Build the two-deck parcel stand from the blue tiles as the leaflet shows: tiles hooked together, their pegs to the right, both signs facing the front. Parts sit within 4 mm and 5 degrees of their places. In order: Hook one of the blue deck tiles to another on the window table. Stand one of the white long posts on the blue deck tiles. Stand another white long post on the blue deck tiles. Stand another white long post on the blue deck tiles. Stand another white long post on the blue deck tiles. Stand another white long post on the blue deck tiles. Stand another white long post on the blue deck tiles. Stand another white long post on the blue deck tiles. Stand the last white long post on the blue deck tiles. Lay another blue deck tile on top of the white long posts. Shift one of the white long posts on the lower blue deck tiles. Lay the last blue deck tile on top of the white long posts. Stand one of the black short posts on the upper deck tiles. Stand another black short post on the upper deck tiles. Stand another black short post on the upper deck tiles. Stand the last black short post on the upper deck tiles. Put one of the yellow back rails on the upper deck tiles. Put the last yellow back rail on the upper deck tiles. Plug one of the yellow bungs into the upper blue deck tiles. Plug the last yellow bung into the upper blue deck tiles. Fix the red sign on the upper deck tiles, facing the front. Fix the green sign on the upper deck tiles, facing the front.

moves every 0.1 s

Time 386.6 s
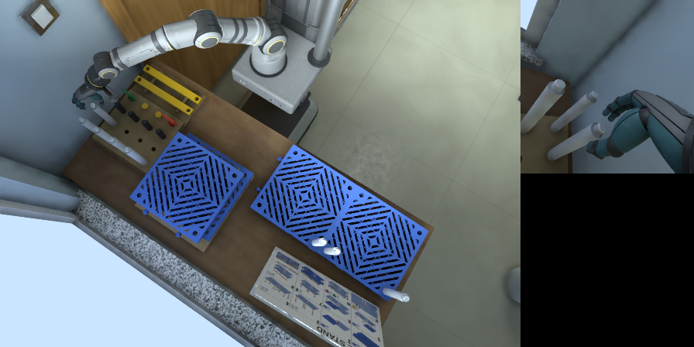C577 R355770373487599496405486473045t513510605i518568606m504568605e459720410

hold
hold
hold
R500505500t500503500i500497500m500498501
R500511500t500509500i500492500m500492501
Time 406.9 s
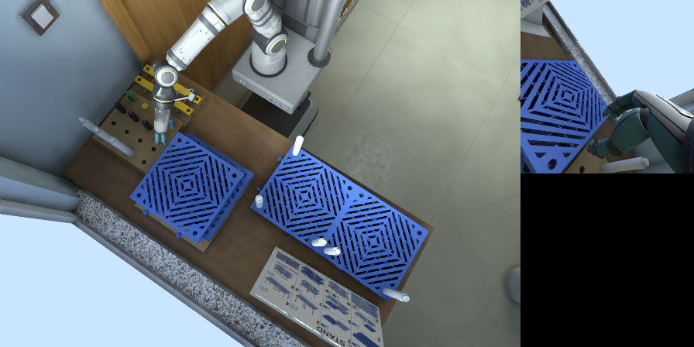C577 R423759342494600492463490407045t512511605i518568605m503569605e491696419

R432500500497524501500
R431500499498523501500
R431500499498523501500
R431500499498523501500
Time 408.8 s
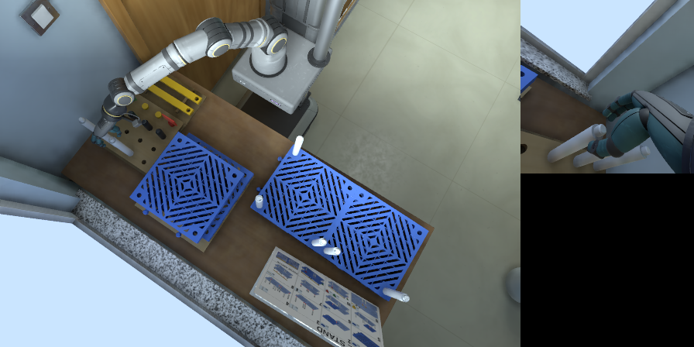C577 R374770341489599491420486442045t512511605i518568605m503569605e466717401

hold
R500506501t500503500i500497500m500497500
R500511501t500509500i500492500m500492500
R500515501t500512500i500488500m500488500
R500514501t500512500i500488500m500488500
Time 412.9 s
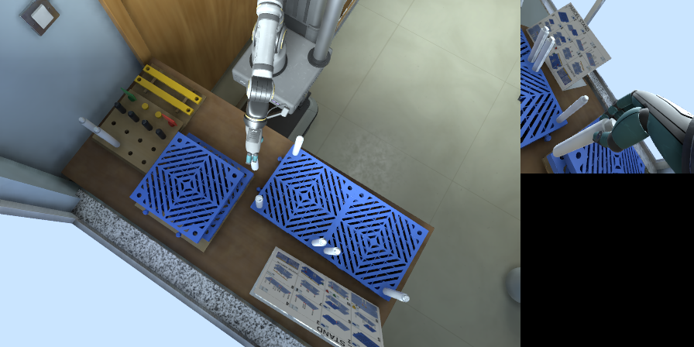C577 R499748321497599488479488403017t512525604i517554605m503555605e509692430

R568499488500488500500
R567499488500488500500
R567499488500489499500
R567500488500489499500
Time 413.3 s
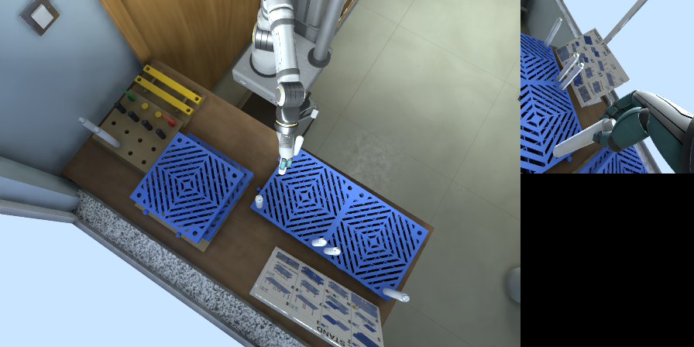C577 R522748318498599488493488401017t512525604i517554605m503555605e509692426

R567500488500488499500
R567500488500488499500
R567499488500488499500
R567499488500489499500
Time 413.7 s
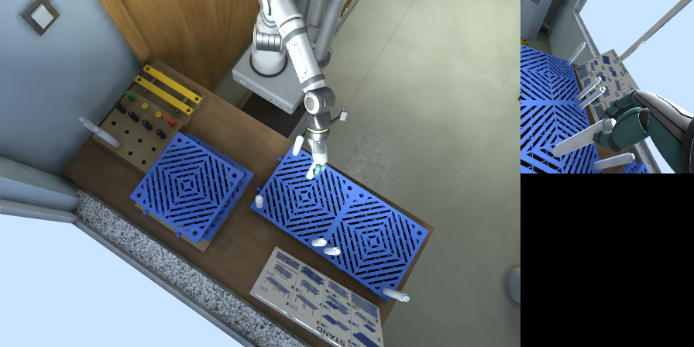C577 R546748314500599488506488401017t512525604i517554605m503555605e510694416

R567500488500489499500
R566502489500489500500
R564509489500489500500
R560518490500490499500
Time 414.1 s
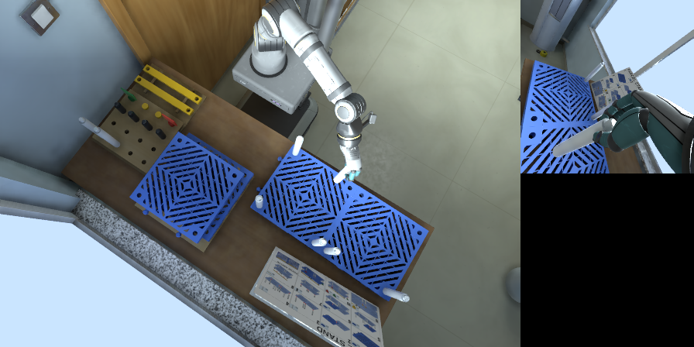C577 R570749310501599489519489402017t512525604i517554605m503555605e515699403

R548533491500492499500
R534545494499494499500
R518546497
R508539499
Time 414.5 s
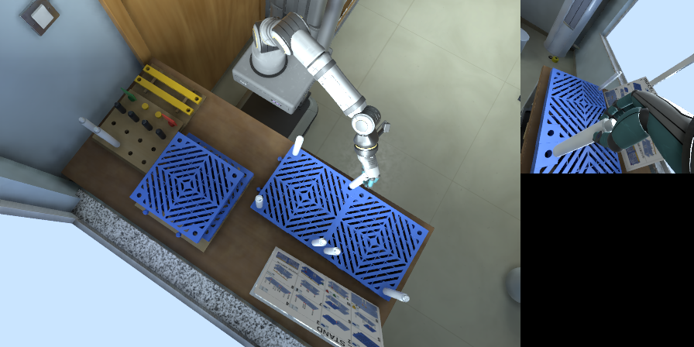C577 R584762308503599489527489404017t512525604i517554605m503555605e521705395

R501523500
R499511500
hold
hold
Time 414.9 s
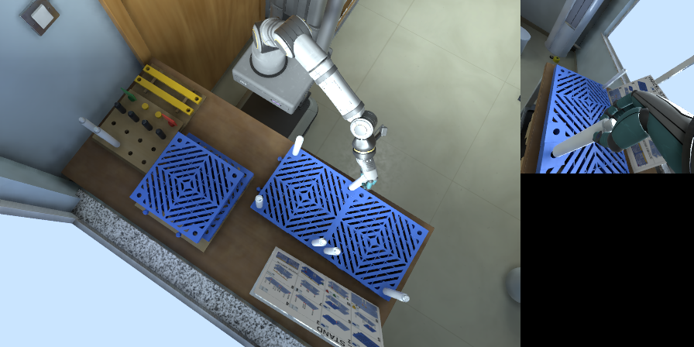C577 R585768308503599489527488404017t512525604i517554605m503555605e522706394

hold
hold
hold
R498498500
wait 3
R498501501
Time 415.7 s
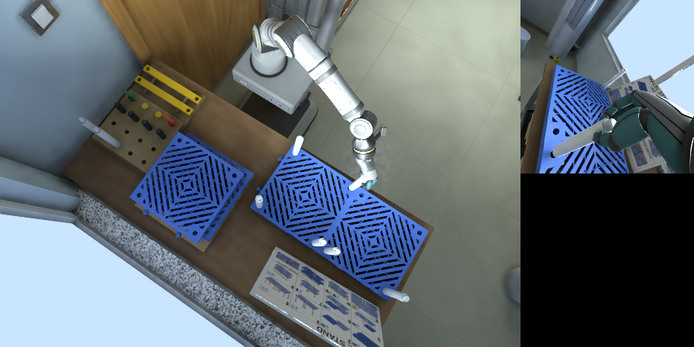C577 R585768308503599489527488404017t512525604i517554605m503555605e522706394

R497503502
R497508502
R498510501
R498509500
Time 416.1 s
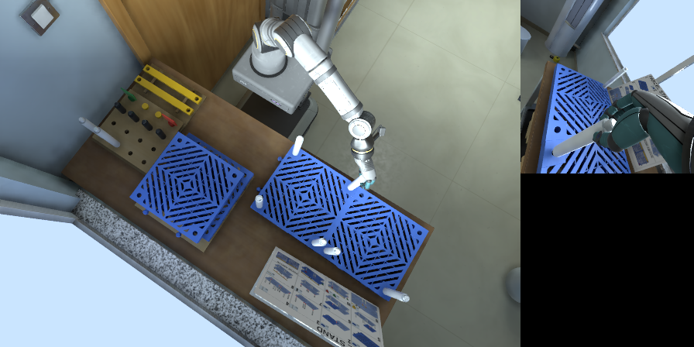C577 R584771308503599489527488404017t512525604i517554605m503555605e522706394

hold
hold
hold
R501502501t501517494i500489496m500493497
R502505501t500506499i500496499m500498499
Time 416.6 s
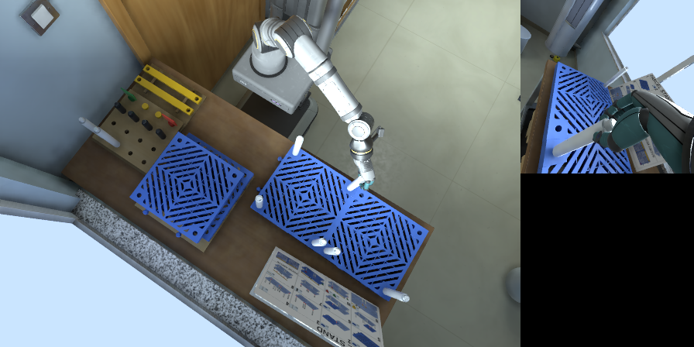C577 R584772308503599489527488404017t512525604i517554605m503555605e522706394

R502505501t500499500i500501500m500501500
R500504501t500499500
Rt500499500i500502500m500502500
R499498500t500498500i500502500m500503500
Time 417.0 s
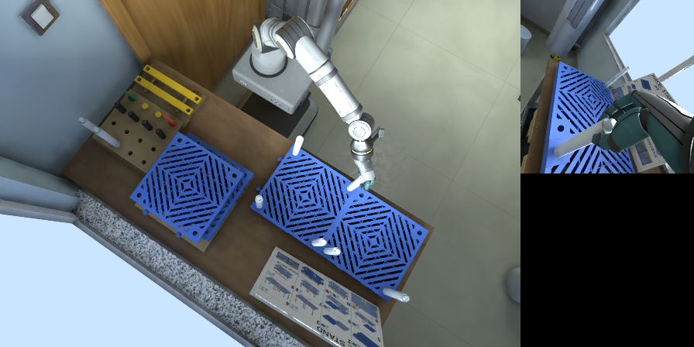C577 R585774308503599489527488404021t512522604i518556605m503557605e523707394

R499487500t500494500i500506500m500506500
R498473500t501489500i500512500m500511500
R493462501t501490500
R486460503500502500500i500507500
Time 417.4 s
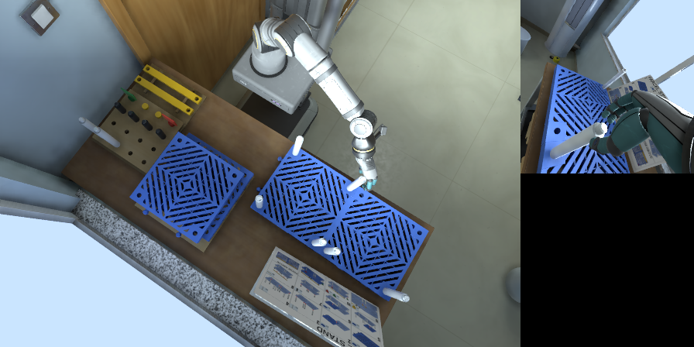C577 R584767308503599489527488404039t513514604i518566605m503566605e522705395

R470469506500505500500
R454482510500508500500
R440493512500510500500
R433498513500511500500
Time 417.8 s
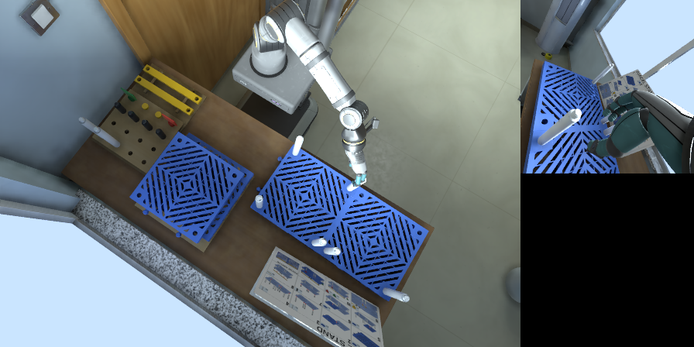C577 R571759311502599488520488403044t513511604i518568605m503569605e516699403

R431499514501512500500
R430499514501512501500
R430499514501512501500
R430500514500512501500
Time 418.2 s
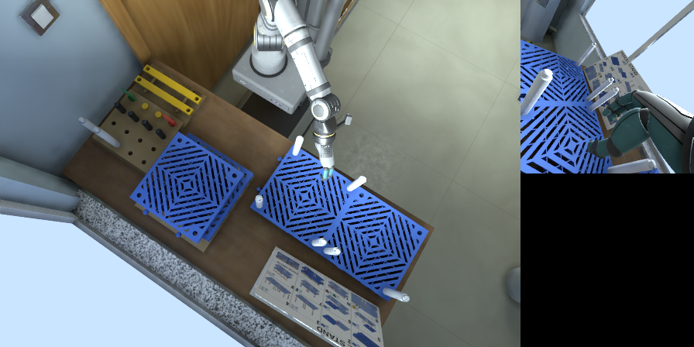C577 R550759315501599488508488401045t513511604i518568605m503569605e511694415

R430500514500513500500
R430500514500513500500
R430499514500513500500
R430499514500513501500
